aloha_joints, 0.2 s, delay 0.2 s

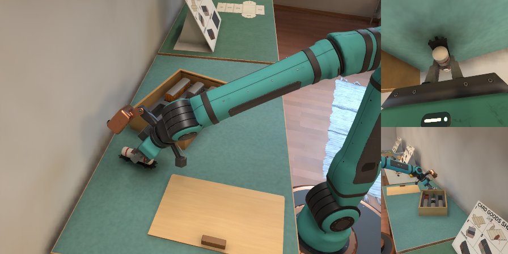R joints -19 -6 119 -34 37 54, 680 135 34, 61 -14 -78, 23 97 0, 25. Camera 409 764 684, 15 -76 -63, -98 -20 1
[-0.333, -0.096, 2.074, -0.586, 0.653, 0.946, 0.23]

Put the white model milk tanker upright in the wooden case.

[-0.334, -0.104, 2.054, -0.567, 0.677, 0.922, 0.00]
